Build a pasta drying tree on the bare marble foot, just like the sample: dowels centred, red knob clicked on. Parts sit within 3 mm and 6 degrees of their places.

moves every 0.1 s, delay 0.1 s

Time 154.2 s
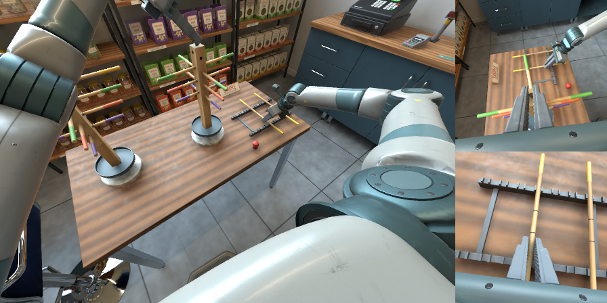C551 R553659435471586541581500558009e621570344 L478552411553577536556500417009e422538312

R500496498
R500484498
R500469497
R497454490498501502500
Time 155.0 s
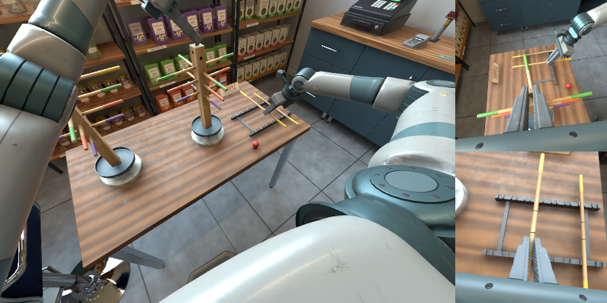C551 R551639428468587537583507555008e627563340 L478552411553577536556500417009e422538312

R490450448488504513500
R490451446488503514500
R490452444488503514500
R489451444488502514500
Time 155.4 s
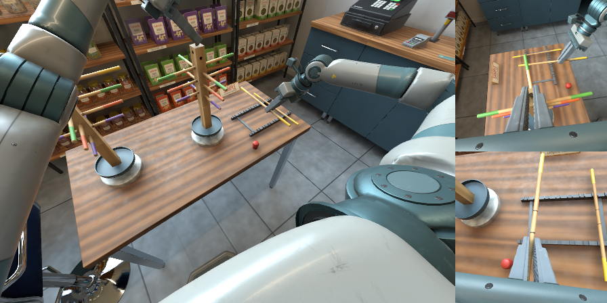C551 R548623411456585528583526548008e635555332 L478552411553577536556500417009e422538313

R488451445489501514500
R486450446490499514500
R484450447491498513500
R481449448492497513500
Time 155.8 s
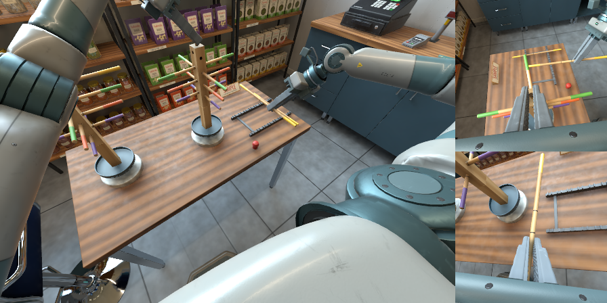C551 R543604391442579518577546543008e644546319 L478552411553577536556500417009e422538313

R479449449493497512500
R476450450494496512500
R474450451494496511500
R471451452495495511500
